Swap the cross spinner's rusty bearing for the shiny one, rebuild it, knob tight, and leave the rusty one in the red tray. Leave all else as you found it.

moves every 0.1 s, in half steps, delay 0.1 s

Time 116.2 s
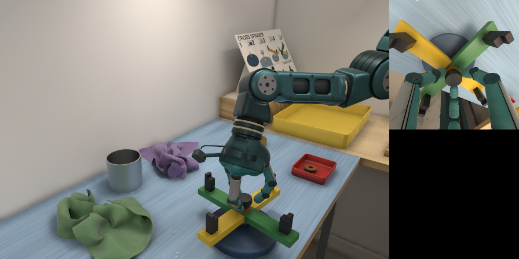C523 R528599383507599516542483589038t500472653i523513652m476514652e595536404

R500498502498378500500
R500500502498378500500i501500500
R502500500498378500500m499500500
R502498500500378500500
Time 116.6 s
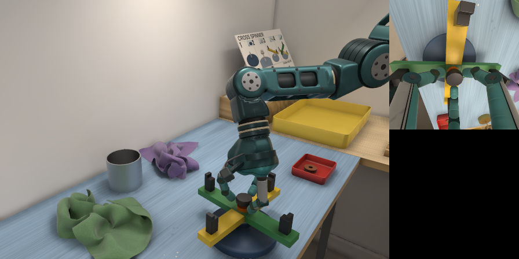C523 R528599384493599515457484589040t500471652i524514652m476514652e588529404

R502498502500378500500
R500500502500376500500
R500500500500378500500
R500498500502376500500
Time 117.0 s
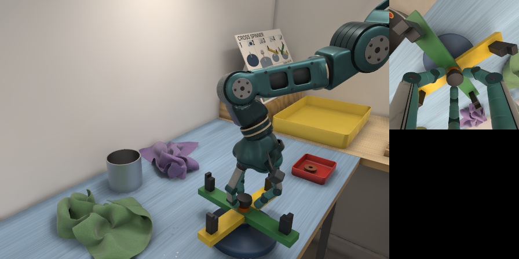C523 R528599384484599503404484523041t500471652i525514652m475514652e581521400

R500498502502376500500
R500498500502376500500
R500500500502378500500
R500500500500378500500
